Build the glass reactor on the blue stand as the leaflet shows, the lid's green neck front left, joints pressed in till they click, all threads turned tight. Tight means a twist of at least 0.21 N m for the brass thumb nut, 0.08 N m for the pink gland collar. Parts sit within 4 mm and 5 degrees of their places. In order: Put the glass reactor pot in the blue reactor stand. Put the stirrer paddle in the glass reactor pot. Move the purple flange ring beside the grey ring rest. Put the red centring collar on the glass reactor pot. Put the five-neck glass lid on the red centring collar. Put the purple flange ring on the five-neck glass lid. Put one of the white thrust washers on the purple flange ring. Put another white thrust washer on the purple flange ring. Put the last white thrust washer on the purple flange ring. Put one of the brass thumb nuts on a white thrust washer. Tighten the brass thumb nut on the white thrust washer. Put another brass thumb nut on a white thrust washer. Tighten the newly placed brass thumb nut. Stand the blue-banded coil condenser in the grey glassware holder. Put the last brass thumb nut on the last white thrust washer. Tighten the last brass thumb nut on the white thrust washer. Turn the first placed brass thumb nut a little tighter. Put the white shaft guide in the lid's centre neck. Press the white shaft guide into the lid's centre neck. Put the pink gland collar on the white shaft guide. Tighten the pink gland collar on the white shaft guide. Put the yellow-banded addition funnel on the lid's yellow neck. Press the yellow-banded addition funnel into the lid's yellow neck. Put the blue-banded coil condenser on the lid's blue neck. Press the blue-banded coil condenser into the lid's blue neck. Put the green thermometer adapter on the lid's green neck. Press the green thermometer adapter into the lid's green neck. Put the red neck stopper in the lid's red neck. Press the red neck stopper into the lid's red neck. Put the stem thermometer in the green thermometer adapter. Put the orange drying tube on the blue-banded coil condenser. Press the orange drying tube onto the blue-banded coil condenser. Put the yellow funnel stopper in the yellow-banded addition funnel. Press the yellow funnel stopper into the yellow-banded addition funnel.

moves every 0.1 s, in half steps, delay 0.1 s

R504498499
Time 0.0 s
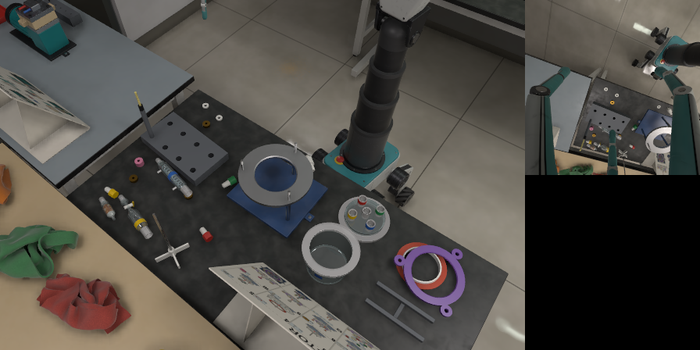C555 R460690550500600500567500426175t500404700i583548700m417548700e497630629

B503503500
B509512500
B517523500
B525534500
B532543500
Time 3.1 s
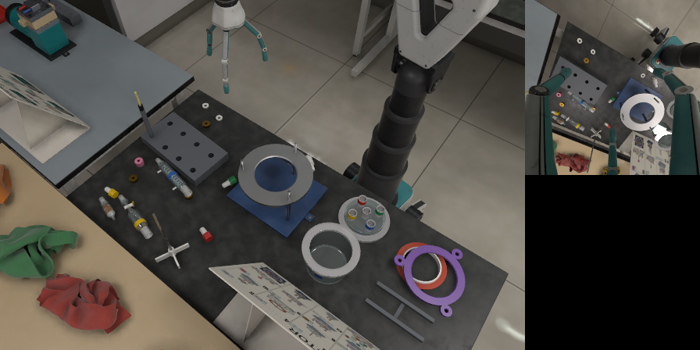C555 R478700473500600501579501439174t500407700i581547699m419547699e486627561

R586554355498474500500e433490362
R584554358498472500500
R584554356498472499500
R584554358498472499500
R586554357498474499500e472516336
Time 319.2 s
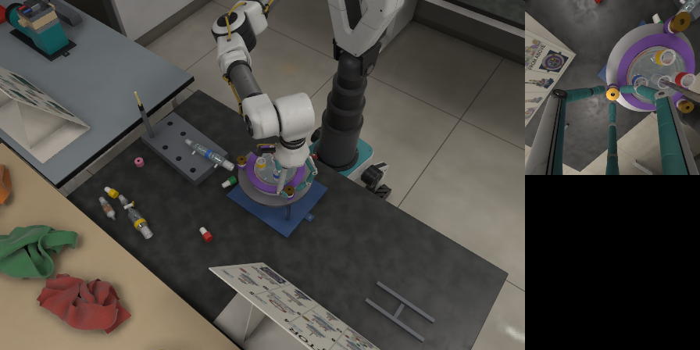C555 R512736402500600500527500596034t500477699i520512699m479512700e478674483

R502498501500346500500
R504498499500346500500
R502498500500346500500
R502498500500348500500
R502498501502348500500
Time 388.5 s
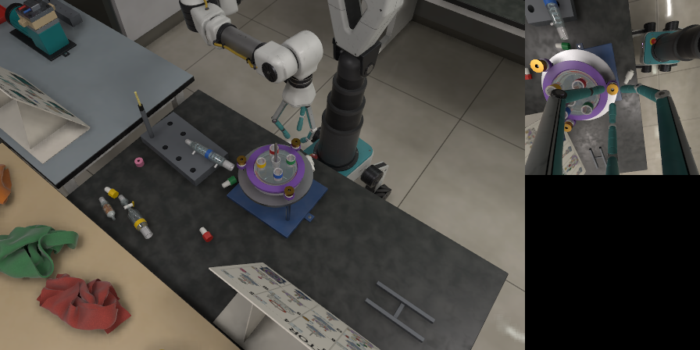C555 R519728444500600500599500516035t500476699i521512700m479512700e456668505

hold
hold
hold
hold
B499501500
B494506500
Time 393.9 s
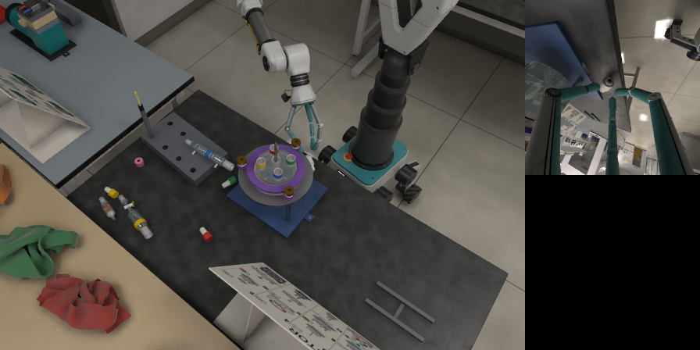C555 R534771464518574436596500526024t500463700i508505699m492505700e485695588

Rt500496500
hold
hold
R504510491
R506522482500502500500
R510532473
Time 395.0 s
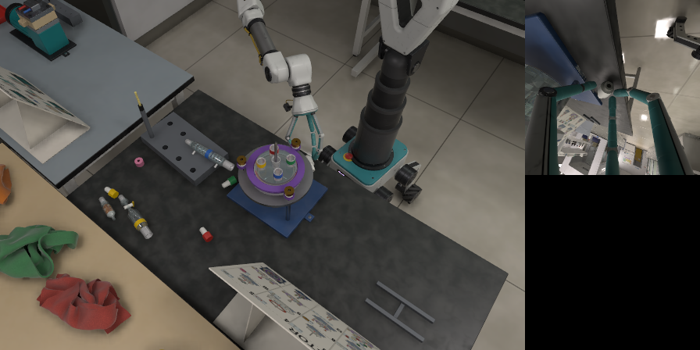C555 R535778458517574435597500526027t500458699i507505699m492504700e486702582

hold
hold
hold
Rt500508501
hold
Rt500508501
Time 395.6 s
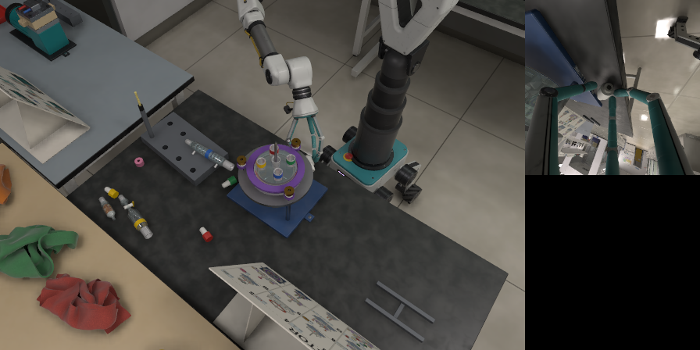C555 R535779457517574435597500526023t500464700i507505699m492504700e486702581

Rt500509500
Rt500510500
Rt500510499
Rt500512498i500498500
Rt500511498i500495500m500497499
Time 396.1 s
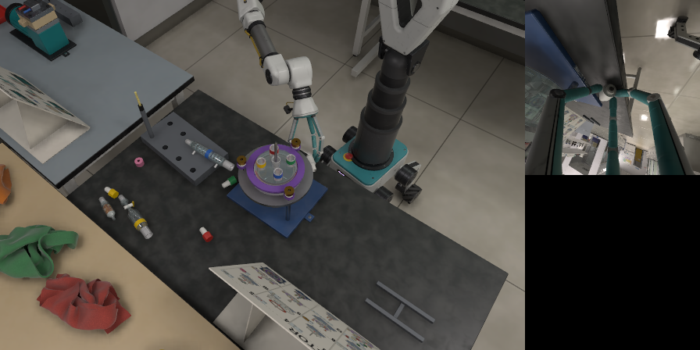C555 R535779457517574435597500526020t500472701i508507700m492507700e486702581

Ri500492499m500494498
Ri499489498m501491498
Ri498488497m501489498
Ri497487496m501488498
hold
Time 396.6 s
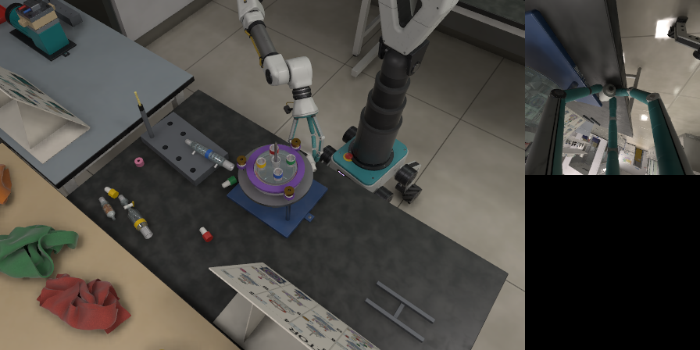C555 R535779457517574435597500526019t500471701i508504699m492504699e486702581

hold
R503488503e495486505
R502478508
R499462513
R498448515
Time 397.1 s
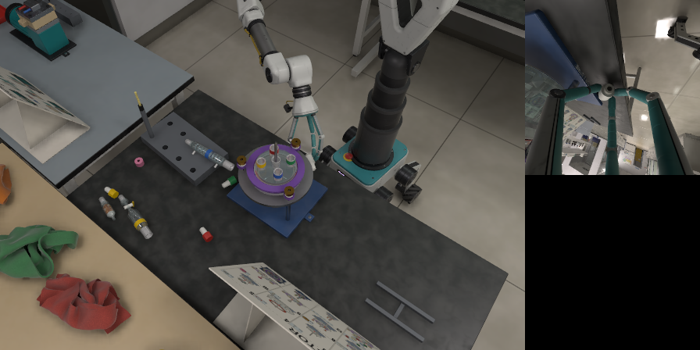C555 R535776458517574435597500526019t500470701i508503699m492503699e485700582

R499430513
R502418508
R503420503e488460511
R502432501
R502454500
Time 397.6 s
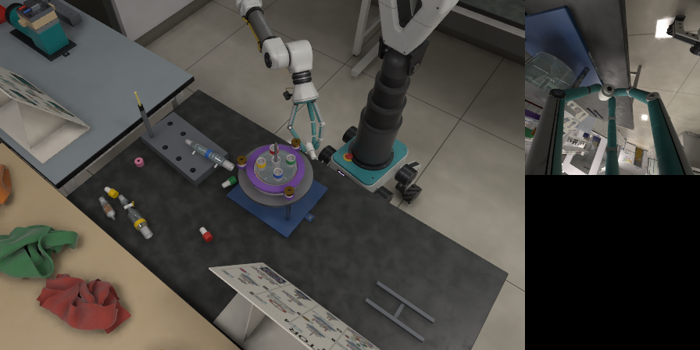C555 R535763460517574435597500525019t500470701i508503699m492503699e483693585

hold
hold
hold
hold
hold
R504486501
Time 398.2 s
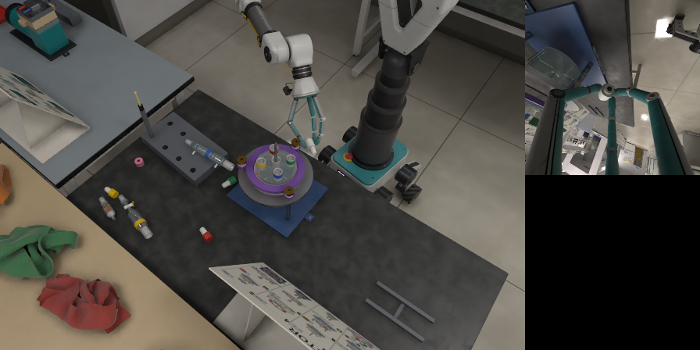C555 R535760460517574435597500526019t500470701i508503699m492503699e483692585

R504472501
R501442498500498502500
R499416494502496508500
R492392485503490522500e480448468
R488380476507482537500e472436437
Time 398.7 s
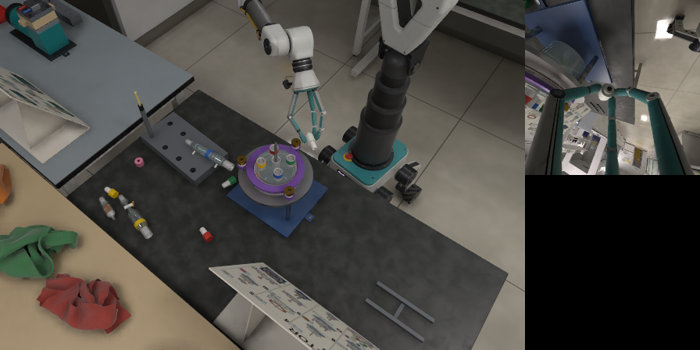C555 R534749459516575436596503527019t500470701i508503699m492503699e481688583

R478386462512472557500e467426401
R472398453517466570500e471420373
R466410447524458579500e480408352
R463416441529454585500
R460420440534452586500
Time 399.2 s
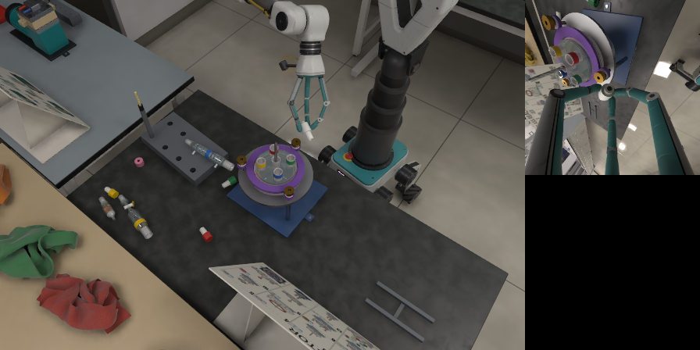C555 R526730451494584447577538551019t500470701i508503699m492503699e476672558

R460422438538450585500
R460422438543450584500
R460424440549450581500
R460424440555452579500
R460426440558452576500e569390378
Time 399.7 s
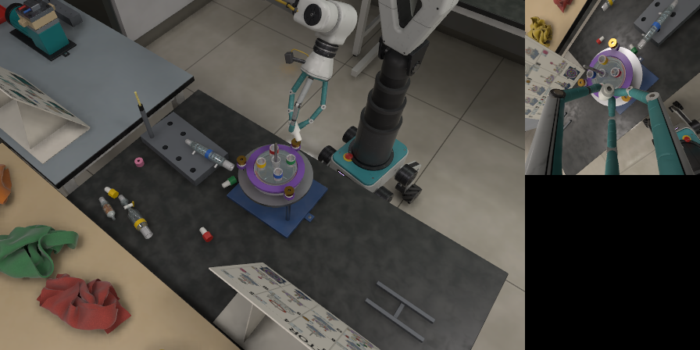C555 R516716440461585464527548583019t500470701i508503699m492503699e482651529

R460428440561454573500e576396389
R463430441562456567500
R466438447558462558500e578416417
R471450456551470549500e575416436
R478468468538478536500e559438455
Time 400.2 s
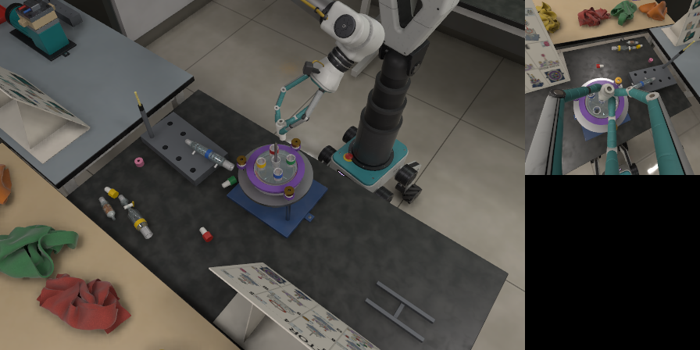C555 R506702430434572481486513598019t500470701i507503699m492503699e497632509

R487484481524486523500
R494502491513492511500
R499514496
hold
R504510499
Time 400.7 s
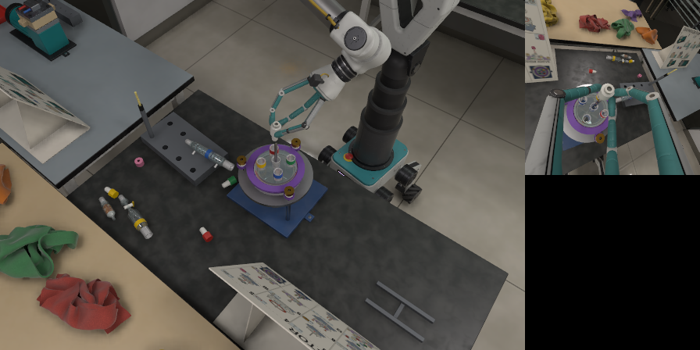C555 R503702428428567484479500598019t500470701i507503699m492503699e502628505

hold
hold
hold
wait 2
R500500502499500494500
R501500504497500486500
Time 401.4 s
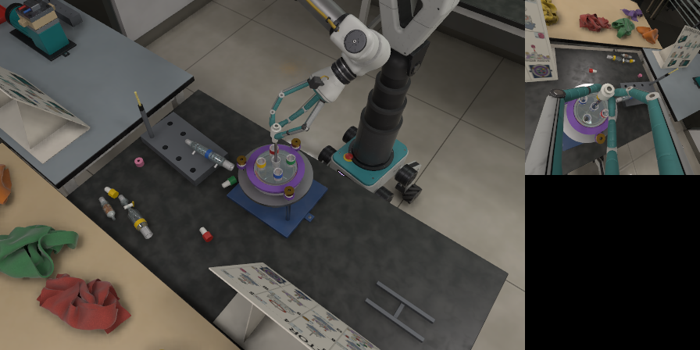C555 R504703428428567484479500598019t500470701i507503699m492503699e502628505

hold
R501500504
R502500501501500496500
hold
hold
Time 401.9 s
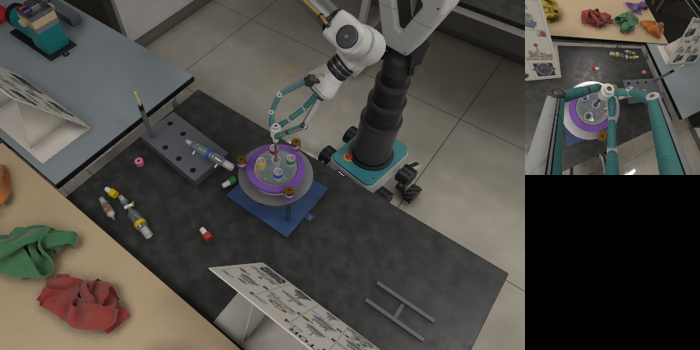C555 R504704428432572483479503598019t500470701i507503699m492503699e499629508

hold
hold
R504502499498500500500
R504506499
R504510501
R504510501
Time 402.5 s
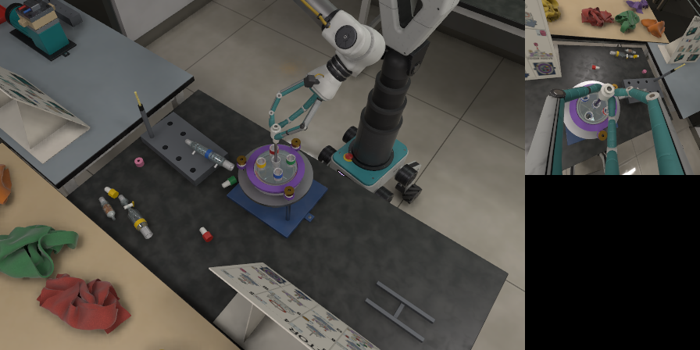C555 R504704428432572483479503598019t500470701i507503699m492503699e499630508

R504510501
R504510499
R504518499
R502526500
R502538501
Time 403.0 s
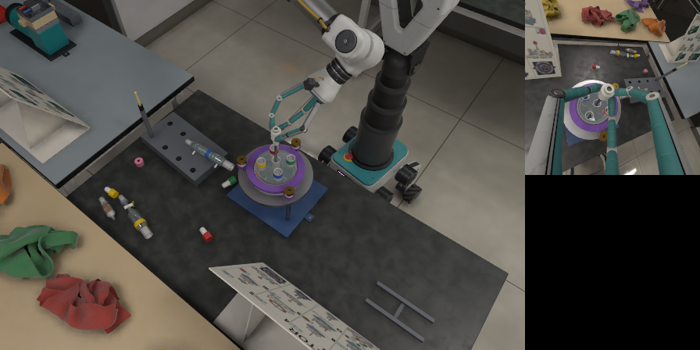C555 R504707428432572483479503598019t500470701i507503699m492503699e499632507

R504546501
R504552501
R504554501
R504554501
R504552501
